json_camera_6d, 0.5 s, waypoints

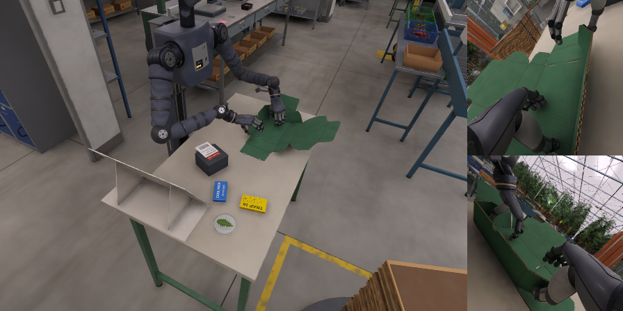R 110 -136 1429, 45 66 60, 89 -33 -30, 58, tips 15 14 125, 21 85 126, 4 89 125, -13 89 122, -28 91 109. L 240 -209 1582, -3 74 67, -28 -65 70, 72, tips 15 -3 124, 21 -90 126, 4 -89 125, -12 -91 122, -28 -92 108. Base. Camera 1721, 4 -74 -68
{"right": {"position": [0.110, -0.136, 1.429], "rotation": [0.002, -0.674, 0.739, 0.894, -0.329, -0.303], "gripper": 0.058, "thumb": [0.015, 0.014, 0.125], "index": [0.021, 0.085, 0.126], "middle": [0.004, 0.089, 0.125], "ring": [-0.013, 0.089, 0.122], "little": [-0.028, 0.091, 0.109]}, "left": {"position": [0.240, -0.209, 1.582], "rotation": [-0.958, 0.170, -0.229, -0.284, -0.650, 0.705], "gripper": 0.072, "thumb": [0.015, -0.003, 0.124], "index": [0.021, -0.090, 0.126], "middle": [0.004, -0.089, 0.125], "ring": [-0.012, -0.091, 0.122], "little": [-0.028, -0.092, 0.108]}, "base": [0.000, 0.000, 0.000]}

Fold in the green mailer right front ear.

{"right": {"position": [0.162, -0.167, 1.452], "rotation": [-0.124, -0.673, 0.729, 0.949, -0.296, -0.112], "gripper": 0.075, "thumb": [0.015, -0.001, 0.123], "index": [0.021, 0.090, 0.125], "middle": [0.004, 0.089, 0.125], "ring": [-0.013, 0.090, 0.122], "little": [-0.027, 0.091, 0.109]}, "left": {"position": [0.240, -0.201, 1.590], "rotation": [-0.958, 0.162, -0.235, -0.282, -0.657, 0.699], "gripper": 0.072, "thumb": [0.015, -0.006, 0.124], "index": [0.021, -0.090, 0.126], "middle": [0.004, -0.097, 0.126], "ring": [-0.012, -0.091, 0.122], "little": [-0.028, -0.093, 0.108]}, "base": [0.000, 0.000, 0.000]}
